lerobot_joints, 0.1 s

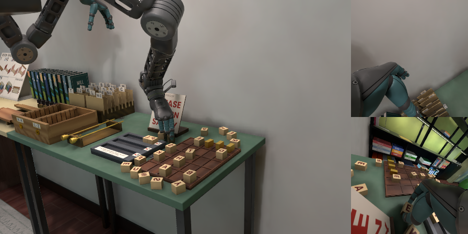R joints 50 38 -100 82 -125 92 9, 377 -307 827, 9 -8 -99, -61 -79 0, 14, tips 15 26 124, 15 67 125, 7 43 73, -10 40 65. L joints 25 13 -28 132 6 -114 33, 458 116 1211, 0 0 -100, -100 0 0, 96, tips 15 12 123, 21 -106 124, 4 -106 125, -13 -107 122. Torso joints 548. Camera -414 -1000 1235, 73 61 -31, 63 -78 -6
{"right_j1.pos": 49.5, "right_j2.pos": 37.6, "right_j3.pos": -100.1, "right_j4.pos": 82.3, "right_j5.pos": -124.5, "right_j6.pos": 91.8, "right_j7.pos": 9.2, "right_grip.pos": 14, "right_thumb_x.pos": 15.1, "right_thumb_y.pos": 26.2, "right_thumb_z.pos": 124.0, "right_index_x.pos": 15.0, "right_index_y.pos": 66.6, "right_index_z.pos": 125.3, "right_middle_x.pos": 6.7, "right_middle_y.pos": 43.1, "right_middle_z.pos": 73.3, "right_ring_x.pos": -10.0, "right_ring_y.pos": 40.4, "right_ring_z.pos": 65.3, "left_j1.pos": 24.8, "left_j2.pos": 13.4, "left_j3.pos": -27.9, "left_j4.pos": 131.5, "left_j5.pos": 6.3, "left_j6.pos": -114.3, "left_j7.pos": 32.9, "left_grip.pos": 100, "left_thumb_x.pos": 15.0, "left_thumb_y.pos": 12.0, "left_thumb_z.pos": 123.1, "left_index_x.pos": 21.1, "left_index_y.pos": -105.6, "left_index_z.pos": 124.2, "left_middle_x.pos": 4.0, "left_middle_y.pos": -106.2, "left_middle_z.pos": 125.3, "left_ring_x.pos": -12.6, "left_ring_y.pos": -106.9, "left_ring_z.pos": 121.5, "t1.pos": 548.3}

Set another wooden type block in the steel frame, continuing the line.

{"right_j1.pos": 50.2, "right_j2.pos": 38.6, "right_j3.pos": -99.8, "right_j4.pos": 84.4, "right_j5.pos": -124.2, "right_j6.pos": 92.9, "right_j7.pos": 9.6, "right_grip.pos": 0, "right_thumb_x.pos": 16.0, "right_thumb_y.pos": 36.6, "right_thumb_z.pos": 121.3, "right_index_x.pos": 17.0, "right_index_y.pos": 56.2, "right_index_z.pos": 122.6, "right_middle_x.pos": 6.7, "right_middle_y.pos": 43.1, "right_middle_z.pos": 70.7, "right_ring_x.pos": -10.0, "right_ring_y.pos": 40.3, "right_ring_z.pos": 62.7, "left_j1.pos": 24.8, "left_j2.pos": 13.4, "left_j3.pos": -27.9, "left_j4.pos": 131.5, "left_j5.pos": 6.3, "left_j6.pos": -114.3, "left_j7.pos": 32.9, "left_grip.pos": 100, "left_thumb_x.pos": 15.0, "left_thumb_y.pos": 12.0, "left_thumb_z.pos": 123.1, "left_index_x.pos": 21.1, "left_index_y.pos": -105.6, "left_index_z.pos": 124.2, "left_middle_x.pos": 4.0, "left_middle_y.pos": -106.2, "left_middle_z.pos": 125.3, "left_ring_x.pos": -12.6, "left_ring_y.pos": -106.9, "left_ring_z.pos": 121.5, "t1.pos": 548.3}
